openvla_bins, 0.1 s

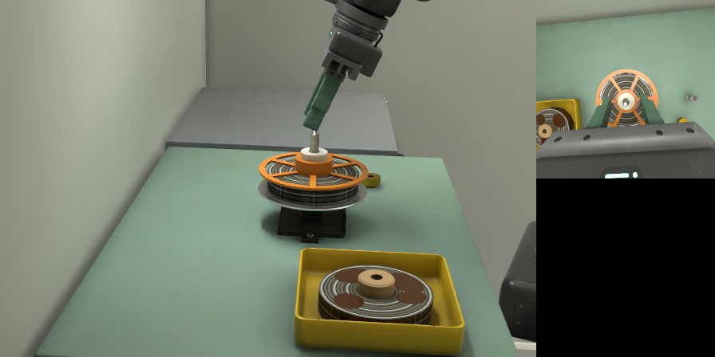R 61 -85 1058, -40 85 34, 7 -34 94, 47. Camera 441, 2 -94 -34

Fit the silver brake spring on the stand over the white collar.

129 120 134 128 133 130 109
